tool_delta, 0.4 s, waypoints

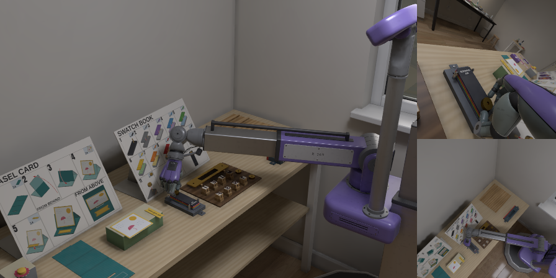R -131 1104 1734, 0 100 -1, -25 -1 -97, 14, tips 17 24 104, 17 72 105, 7 36 86, -9 31 78, -18 32 70. Base. Camera 1135, 0 45 90, 100 0 0

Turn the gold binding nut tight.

R500500500500500502493t500505500i500495500m500499499r500500500l500500501 B500500500
